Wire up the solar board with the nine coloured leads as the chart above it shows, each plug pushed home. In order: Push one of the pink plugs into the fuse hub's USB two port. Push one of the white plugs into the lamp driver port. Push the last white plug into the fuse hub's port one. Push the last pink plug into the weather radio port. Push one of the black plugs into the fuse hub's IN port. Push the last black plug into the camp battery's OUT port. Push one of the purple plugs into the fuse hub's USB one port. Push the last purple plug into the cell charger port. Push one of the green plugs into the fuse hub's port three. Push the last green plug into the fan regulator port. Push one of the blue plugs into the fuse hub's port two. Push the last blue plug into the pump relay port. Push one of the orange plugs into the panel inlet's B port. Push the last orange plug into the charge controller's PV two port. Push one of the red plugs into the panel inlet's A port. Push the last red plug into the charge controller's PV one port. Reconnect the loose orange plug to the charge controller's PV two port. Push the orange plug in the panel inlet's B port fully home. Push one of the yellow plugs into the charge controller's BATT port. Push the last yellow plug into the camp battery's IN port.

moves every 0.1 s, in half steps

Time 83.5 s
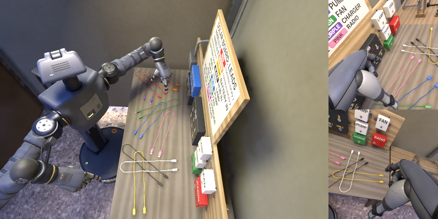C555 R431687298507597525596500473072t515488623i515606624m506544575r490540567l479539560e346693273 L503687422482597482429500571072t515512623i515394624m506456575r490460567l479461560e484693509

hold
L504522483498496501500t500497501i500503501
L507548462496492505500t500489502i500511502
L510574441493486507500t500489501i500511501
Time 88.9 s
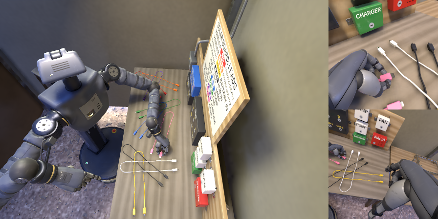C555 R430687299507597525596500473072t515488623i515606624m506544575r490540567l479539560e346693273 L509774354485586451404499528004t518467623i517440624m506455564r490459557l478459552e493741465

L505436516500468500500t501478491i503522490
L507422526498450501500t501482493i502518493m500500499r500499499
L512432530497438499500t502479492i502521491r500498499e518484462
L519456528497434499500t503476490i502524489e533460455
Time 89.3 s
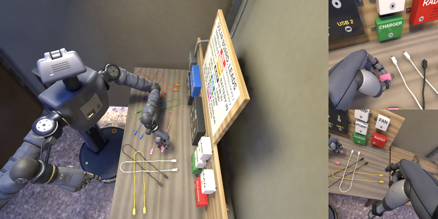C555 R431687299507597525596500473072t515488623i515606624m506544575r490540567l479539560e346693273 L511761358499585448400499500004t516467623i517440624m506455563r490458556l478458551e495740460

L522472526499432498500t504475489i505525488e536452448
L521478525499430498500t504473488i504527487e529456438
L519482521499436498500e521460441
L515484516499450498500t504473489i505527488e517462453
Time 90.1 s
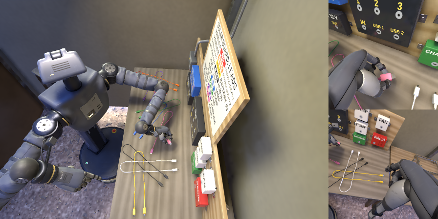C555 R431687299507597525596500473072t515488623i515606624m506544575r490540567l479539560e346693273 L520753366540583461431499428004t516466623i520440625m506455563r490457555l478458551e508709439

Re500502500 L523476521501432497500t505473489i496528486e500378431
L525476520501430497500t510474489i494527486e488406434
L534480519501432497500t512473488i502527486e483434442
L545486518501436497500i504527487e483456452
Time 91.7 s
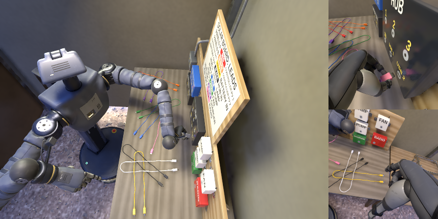C555 R431687299507597525596500473072t515488623i515606624m506544575r490540567l479539560e346693273 L548749375559581504506500400005t519468624i516440624m506455563r490457555l478458551e503685418

hold
hold
hold
L506496498
L511494498497498499500
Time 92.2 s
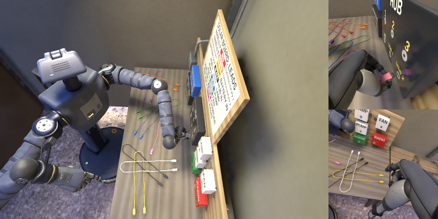C555 R431687299507597525596500473072t515488623i515606624m506544575r490540567l479539560e346693273 L549748374559581504507500400005t519468624i516440624m506455563r490457555l478458551e503685418

L509494499
Lt499488496
hold
L500500500
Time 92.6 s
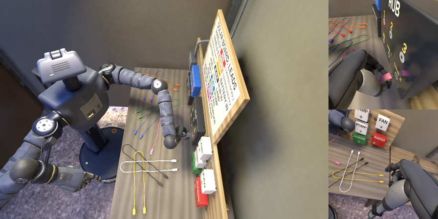C555 R431687299507597525596500473072t515488623i515606624m506544575r490540567l479539560e346693273 L549748374559581504507499400005t517467624i516440624m506455563r490457555l478458551e503685418

hold
hold
hold
hold
L501502497
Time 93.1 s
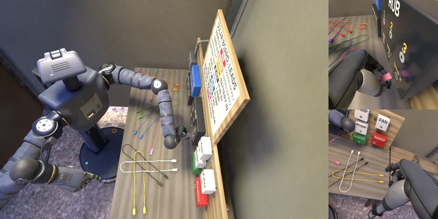C555 R431687299507597525596500473072t515488623i515606624m506544575r490540567l479539560e346693273 L549748374559581504507499400005t517468624i516440624m506455563r490457555l478458551e503685418

Lt500487496i502513495
L503502498502502499500
L507500500
L507500500500500500500
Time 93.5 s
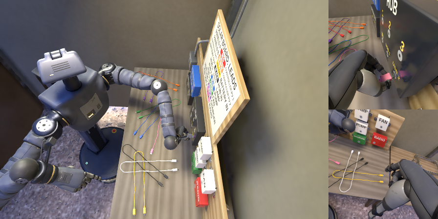C555 R431687299507597525596500473072t515488623i515606624m506544575r490540567l479539560e346693273 L550748374559581504506500400005t517467624i516440624m506455563r490457555l478458551e503685417

L507500500
L507500500
L508498502500498500500
Lt501486495i502515495
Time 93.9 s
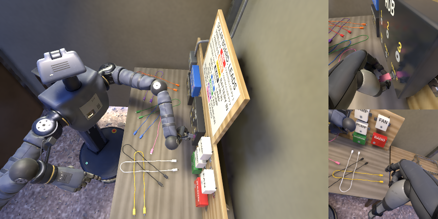C555 R430687299507597525596500473072t515488623i515606624m506544575r490540567l479539560e346693273 L551748374559581504507500400005t515467624i516440624m506455563r490457555l478458551e503685416

Lt502482494i503518493
Lt504479492i504522491
Lt504476491i505525489
Lt505472488i506529486
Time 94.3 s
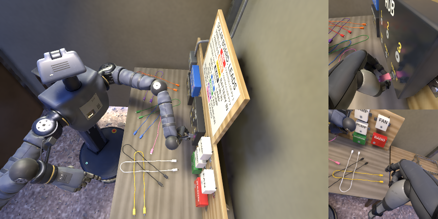C555 R430687299507597525596500473072t515488623i515606624m506544575r490540567l479539560e346693273 L551748374559581504507500400004t515467624i516440624m506455563r490457555l478458551e503686416

L506500501500498500500t505470486i506530485
L507500500500496500500
L509502499500496500500
L511502498500496500500
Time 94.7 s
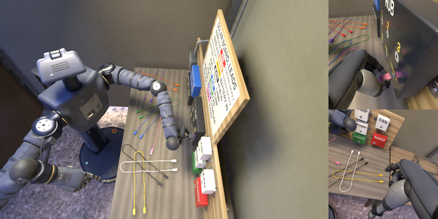C555 R430687299507597525596499473072t515488623i515606624m506544575r490540567l479539560e346693273 L552748374558581506510500400003t515466623i516440624m506455563r490457555l478458551e502686415

hold
hold
L509502499
hold
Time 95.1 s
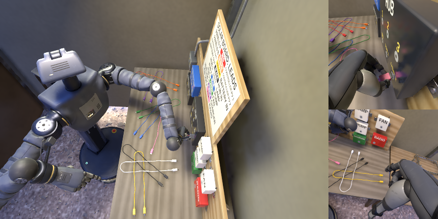C555 R430687299508597525596499473072t515488623i515606624m506544575r490540567l479539560e346693273 L552748373558581506511500401003t515465623i516439624m506455563r490457555l478458551e502687415

hold
L512504497499498498500
L514504496499496498500
L518504495500494500500t506473488
L520504494500492500500
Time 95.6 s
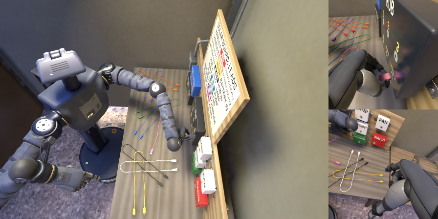C555 R430687299508597525596499473072t515488623i515606624m506544575r490540567l479539560e346693273 L552748373558581508514500401003t515465623i515438625m506455563r490457555l478458551e501688413

L520504494499494498500
L523504495499496498500t504472487i506531485
L526502495499496498500
L524502496
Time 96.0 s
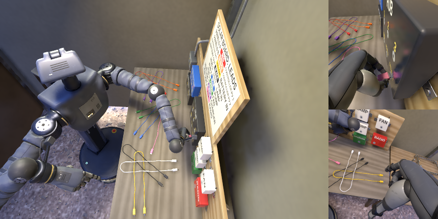C555 R430687299508597525596499473072t515488623i515606624m506544575r490540567l479539560e346693273 L553748373557581511518500402002t512462622i515436625m506455563r490457555l478458551e500689410

L522504497
L522504497499500498500
hold
hold
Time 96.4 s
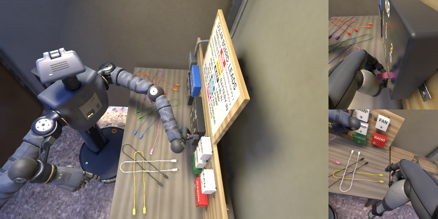C555 R430687299508597525596499473072t515488623i515606624m506544575r490540567l479539560e346693273 L555748373557581512520500402000t510461621i515435625m506455563r490457555l478458551e499690409

hold
hold
hold
L509506499
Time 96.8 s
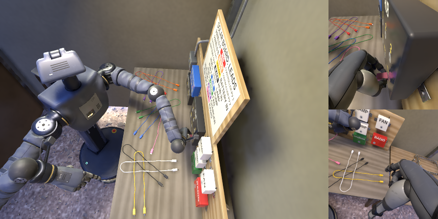C555 R430687299508597525596499473072t515488623i515606624m506544575r490540567l479539560e346693273 L555748373557581512519500402000t509460621i515435625m506455563r490457555l478458551e499690409

L504504499
L503504501
L498504501
hold
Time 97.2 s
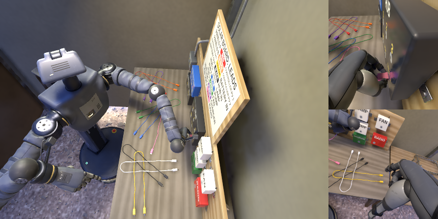C555 R430687299507597525596500473072t515488623i515606624m506544575r490540567l479539560e346693273 L554748373558581511519500402001t511461621i516436625m506455563r490457555l478458551e500689410

hold
L501502502
hold
R503500501
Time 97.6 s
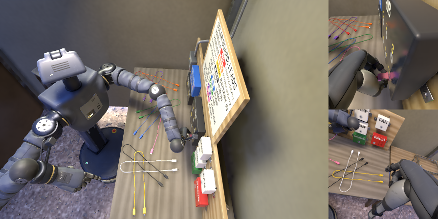C555 R430687298507597525596500473072t515488623i515606624m506544575r490540567l479539560e346693273 L554748373558581511519500402001t511462622i516436625m506455563r490457555l478458551e500689411

Rt500504501i500496501 Lt506481492i503526490
Rt500512502i500489502 Lt502493498i501509498
Rt500511501i500487501 Lt500501500i501499500
R500500500t500512500i500487500 L501502497t500502500i501498500
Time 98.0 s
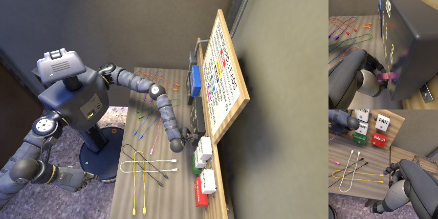C555 R431687299507597525596500473054t515499625i515592626m506544575r490540567l479539560e346693273 L554748373558581511519500402004t510463622i516434626m506455563r490457555l478458551e500688411

Rt500510500i500489500 Lt501503500i501497500
Rt500511500i500488500 L500502500t501504500i501497500
Rt500512500i500488500 Lt502513502i500491500m500501505r500502504l500502504
Rt500510500i500494500 Lt503513502i499493500m500501506l500501503
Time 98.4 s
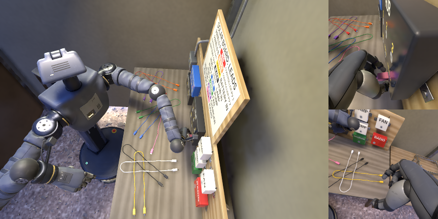C555 R431687299507597525596500473032t515513625i515577625m506544575r490540567l479539560e346693273 L554748373558581511519500402015t512472623i516427626m506456565r490458558l478459553e500689411

Rt500508500i500495500 Lt503510502i499497500m500500506r500502506l501502506
Rt500505499i500492499m500500499r500500499l500501499 Lt504507501m500500506r500501503l501500503
R500500500t500500499i500497500m500499500l500501500 Lt504506501m500500505l500500503
Rt500504499i500495499 Lt505507501m500500504r500500502l500500502
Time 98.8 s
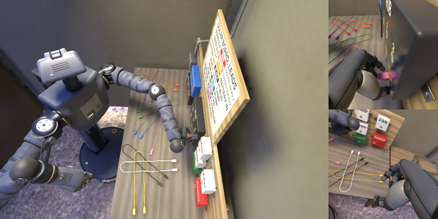C555 R430687299507597525596500473024t515519624i516572625m506543574r490540566l479539559e346693273 L554748373558581511519500402021t512477623i516426626m506456573r490459562l478460557e500689411

R504502502t501515498i501487497m500500497r500500497l500500498 Lt506507502
R521516510503508498500t500501500i500502500m500501500r500500501l500499500 Lr500500502
R545534521506516498500i499507501r500500501 L503496501t507507501r500500502l501500501
R570556533511526498500m500500502l500500501 L490478499r500500502
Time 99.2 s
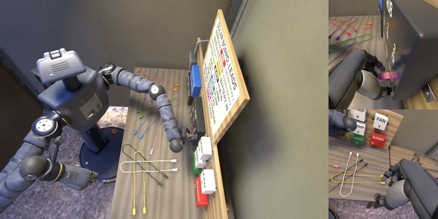C555 R437691302510596527594500465021t515522624i515573625m506544574r490540566l479539559e348694272 L553747373558581511518500402025t513481625i516426626m506456574r490459565l479460559e500688411

R588570543514532496500t500497501 L471458500498500501500t507506500
R594574549512536492500 L440442503499502506500t505502500l500501501
R595574550512538492500 L411434510499506510500t499497500e501420535
R593574552512536490500 L405432523499524513500t496496500e501404557
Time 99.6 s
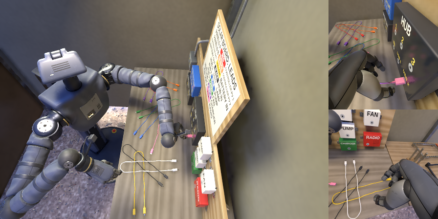C555 R455705311520593532584501445024t515520624i515574625m506543574r490540566l478539559e365700270 L542737373555583508516499401028t519484625i516426626m506456574r490459565l479461560e502677416

R590576551512536490500 L414434537499540513500t496496500
R593576552510538489500 L435442547500554512500
R597576554510538489500 L460452552502562511500
R597578554508538487500 L474458552504566509500
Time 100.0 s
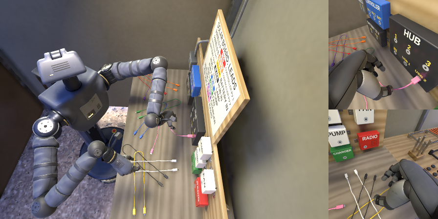C555 R478724323538587532564501423024t515520624i515574625m506543574r490540566l478539559e388711273 L527723383547587486472499404024t515480625i516426626m506456574r490459566l479461560e502662436

R597578554508538487500 L478458550504568509500
R596578552507538486500 L475458550505568508500
R595580555507540486500e598536563 L477458549506566506500
R595580555507540486500e599502560 L478458547506566506500
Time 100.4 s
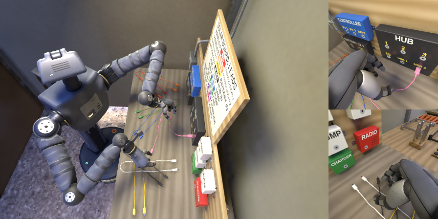C555 R499740334554581525540501408024t515520624i515574625m506543574r490540566l478539559e410722285 L521714392531590469429500429024t515480625i516426626m506456574r490459566l479461560e500657463

R595580550505540485500e601480563 L477458546506566506500
R585584543502542489500e597478573 L477458546506566506500
R571584532502544492500e588482581 L477458546508568505500
R551572517499540496500e567492573 L479458545508568502500
